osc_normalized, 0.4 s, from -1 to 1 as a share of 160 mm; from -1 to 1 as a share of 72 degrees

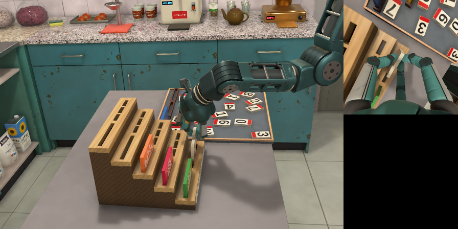R 481 153 86, 16 -36 -92, -97 -22 -8, 8, tips 0 -15 153, 9 5 151, -9 5 151. Base. Camera 179 1066 644, 34 -82 -46, -93 -35 -6

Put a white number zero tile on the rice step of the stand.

[-0.001, 0.021, -0.033, 0.000, 0.000, 0.000, 1.00, 0.000, 0.000, 0.000, 0.000, 0.000, 0.000, 0.000, 0.000, 0.000, 0.000, 0.000, 0.000]
